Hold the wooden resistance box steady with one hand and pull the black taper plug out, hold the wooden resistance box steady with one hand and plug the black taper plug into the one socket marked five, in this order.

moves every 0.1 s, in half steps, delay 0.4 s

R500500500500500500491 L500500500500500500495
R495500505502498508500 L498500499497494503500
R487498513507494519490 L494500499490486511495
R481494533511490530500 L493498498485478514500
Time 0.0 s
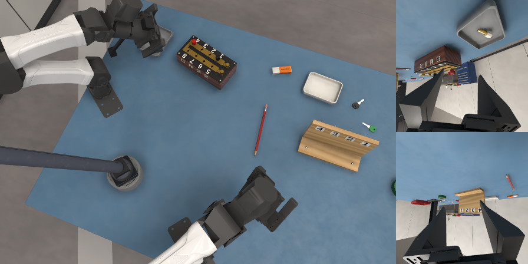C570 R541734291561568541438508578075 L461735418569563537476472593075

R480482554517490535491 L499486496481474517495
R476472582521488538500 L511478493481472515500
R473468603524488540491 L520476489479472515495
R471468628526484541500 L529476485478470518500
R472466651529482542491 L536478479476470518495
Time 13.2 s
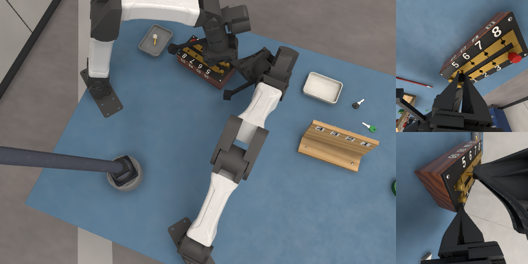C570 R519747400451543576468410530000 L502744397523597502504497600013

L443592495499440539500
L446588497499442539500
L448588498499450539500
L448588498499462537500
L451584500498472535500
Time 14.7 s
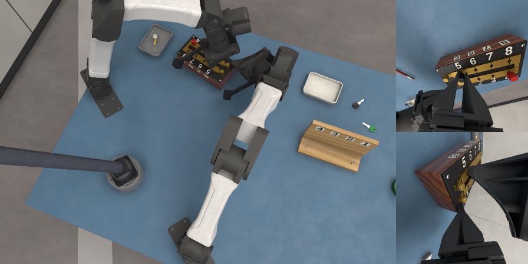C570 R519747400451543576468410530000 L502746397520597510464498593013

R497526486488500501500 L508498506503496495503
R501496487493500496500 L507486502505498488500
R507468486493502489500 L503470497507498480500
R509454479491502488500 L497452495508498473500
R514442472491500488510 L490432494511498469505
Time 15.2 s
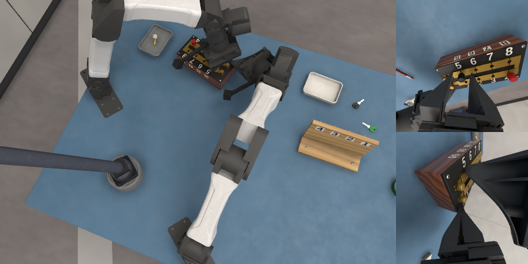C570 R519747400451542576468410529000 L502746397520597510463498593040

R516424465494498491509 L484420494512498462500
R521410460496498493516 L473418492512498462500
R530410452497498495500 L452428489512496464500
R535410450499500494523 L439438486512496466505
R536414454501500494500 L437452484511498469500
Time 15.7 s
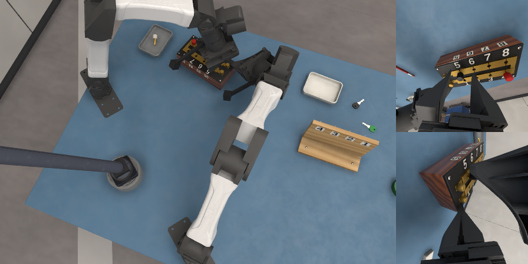C570 R519743398451546574466411532010 L501741396529595513463499593045

R535422459502500493507 L441466485510498471500
R531436468502502491500 L456478488508498475500
R525448476502502491500 L469490491506498480500
R516458482502502491500 L485494495
R512464489 L496498499502498489503
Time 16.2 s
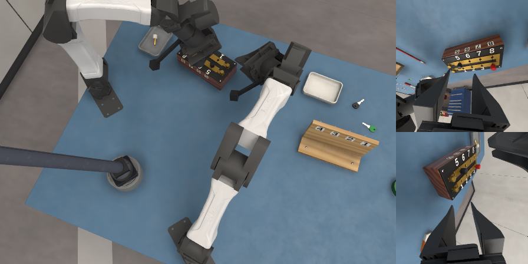C570 R525733391453549573464414535045 L490728393547586518464501593050

hold
hold
hold
hold
hold
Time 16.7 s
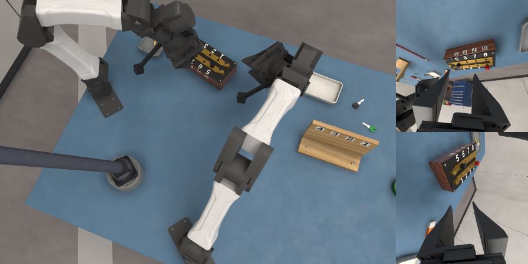C570 R529730388454551573463415537045 L484727392554582519465502593053

hold
hold
hold
hold
hold
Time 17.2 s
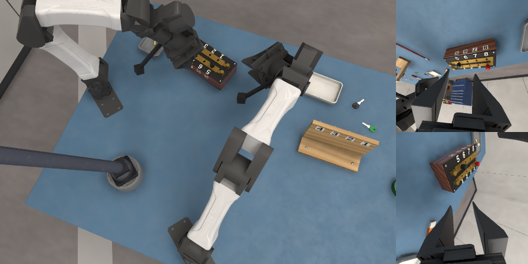C570 R528730388454551573463415537045 L485727392555581519465502593053

hold
hold
hold
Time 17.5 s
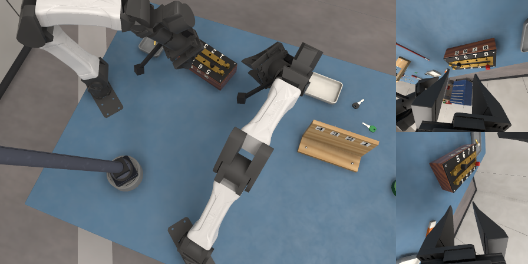C570 R528730388454551573463415537045 L485727392555581519465502593053

hold
hold
hold
hold
hold
hold
hold
hold
hold
R508466498
done
